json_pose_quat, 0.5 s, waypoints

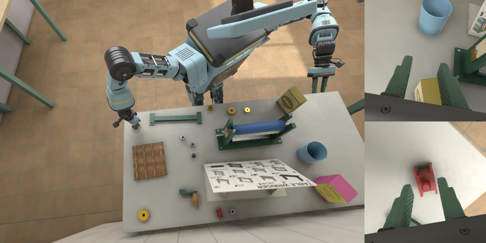R -44 -609 924, 1 0 -100, -93 -36 -1, 34. L 479 282 1126, 66 -38 -64, -50 -87 0, 36. Base. Camera 473 -591 1962, -31 21 -93, 59 81 -2
{"right": {"position": [-0.044, -0.609, 0.924], "rotation": [0.002, -0.824, 0.566, -0.003], "gripper": 0.034}, "left": {"position": [0.479, 0.282, 1.126], "rotation": [0.111, 0.876, -0.233, 0.408], "gripper": 0.036}, "base": [0.000, 0.000, 0.000]}

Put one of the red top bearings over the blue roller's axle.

{"right": {"position": [-0.045, -0.609, 0.914], "rotation": [0.002, -0.824, 0.566, -0.004]}, "left": {"position": [0.478, 0.282, 1.126]}}
